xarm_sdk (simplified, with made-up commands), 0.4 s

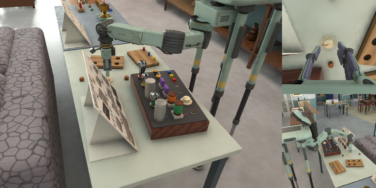R 744 -68 69, 0 0 -100, -23 -97 0, 52. Base. Camera 960 1015 727, -29 -75 -60, -94 34 3
arm.set_servo_cartesian([744.1, -67.5, 68.6, 179.8, -0.1, -13.0])
arm.set_gripper_position(371)
base.move(0.0, 0.0, 0.0)

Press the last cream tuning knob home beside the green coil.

arm.set_servo_cartesian([745.7, -65.7, 40.3, 179.7, -0.1, -13.1])
base.move(0.0, 0.2, 0.0)
